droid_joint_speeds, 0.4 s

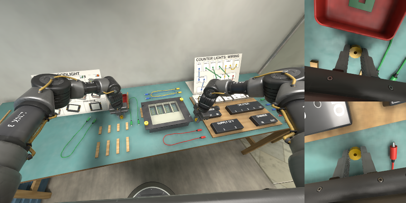R joints 88 36 -124 85 -55 1 42, 542 -336 875, 0 0 -100, -99 -14 0, 23. L joints 83 16 -115 68 -63 4 -27, 592 192 875, -1 0 -100, 15 -99 0, 23. Torso joints 837. Base. Camera 129 -4 1532, 67 -3 -74, -5 -100 0

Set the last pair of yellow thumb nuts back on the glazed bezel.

[0.07, 0.03, 0.02, 0.08, -0.07, 0.01, 0.03, 0.83, 0.06, 0.03, 0.03, 0.08, -0.05, 0.00, 0.04, 0.83, 0.001, 0.000, 0.000, 0.000]
